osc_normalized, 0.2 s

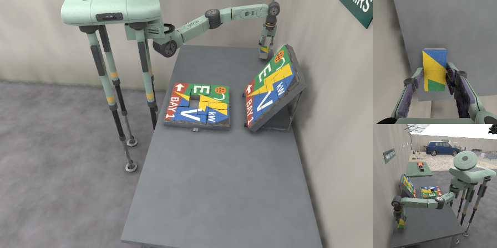R 888 60 88, 0 0 -100, -93 37 0, 51. Base. Camera 187 -1343 858, 8 70 -71, 99 -13 -2

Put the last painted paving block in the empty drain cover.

[-0.116, -0.097, 0.104, 0.000, 0.000, 0.000, 0.32, 0.000, 0.000, 0.000]
